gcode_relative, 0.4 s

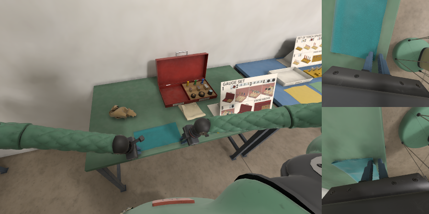R 483 -249 21, 18 34 -92, -98 0 -19, 16. L 486 25 21, 17 -34 -93, -98 0 -18, 16. Base. Head -14 49. Camera 138 -22 795, 63 -16 -76, -25 -97 0

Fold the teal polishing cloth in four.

T1 G91 G1 X-11.8 Y-0.5 Z23.1 A-2.5 B4.2 C-0.7 S15.9
T2 G91 G1 X-12.0 Y0.0 Z22.9 A2.5 B3.9 C0.1 S15.7
